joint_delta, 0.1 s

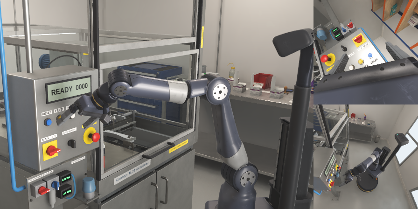R joints -10 27 52 -28 63 67, 676 13 1279, 66 -32 -68, 66 67 33, 110. Torso joints 503. Camera 604 1168 1656, -17 -95 -26, -98 17 3

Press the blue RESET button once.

done
